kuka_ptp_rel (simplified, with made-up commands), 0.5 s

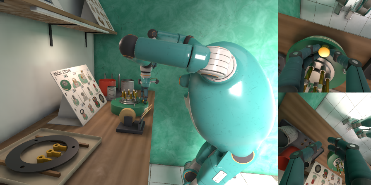R joints 120 99 -85 107 110 -97 -111, 428 -379 257, -1 -1 -100, -83 56 0, 15, tips 0 -16 145, 12 16 146, -12 15 147. L joints 116 31 -90 104 -86 68 -151, 394 -75 81, 3 -11 -99, -37 92 -11, 20, tips 0 20 144, 12 -18 146, -12 -17 146. Torso joints 434. Base. Camera 148 945 386, 26 -94 -24, -96 -27 4

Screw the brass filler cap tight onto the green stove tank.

R: PTP_REL {A1 0.02, A2 -0.01, A3 0.02, A4 0.05, A5 0.01, A6 -0.02, A7 0.07}
L: PTP_REL {A1 -0.19, A2 0.07, A3 0.19, A4 -0.14, A5 0.23, A6 0.06, A7 -2.99}
L: GRIP(26.6)
L: SET_thumb({thumb_x 0.0, thumb_y 25.9, thumb_z 10.1})
L: SET_index({index_x 0.0, index_y -23.9, index_z 8.0})
L: SET_middle({middle_x 0.0, middle_y -21.2, middle_z 6.3})
